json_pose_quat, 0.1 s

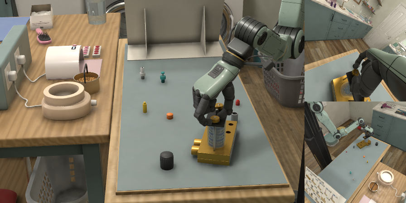R 545 325 140, 1 -2 -100, 99 17 0, 13, tips 18 33 129, 29 78 131, 8 54 84, -14 50 75. Base. Camera 1060 1447 808, -26 -86 -44, -95 31 -3
{"arm": {"position": [0.545, 0.325, 0.140], "rotation": [0.008, 0.643, 0.766, -0.006], "gripper": 0.013, "thumb": [0.018, 0.033, 0.129], "index": [0.029, 0.078, 0.131], "middle": [0.008, 0.054, 0.084], "ring": [-0.014, 0.050, 0.075]}, "base": [0.000, 0.000, 0.000]}

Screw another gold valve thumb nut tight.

{"arm": {"position": [0.545, 0.324, 0.140], "gripper": 0.008, "thumb": [0.006, 0.037, 0.129], "index": [0.039, 0.073, 0.131]}}
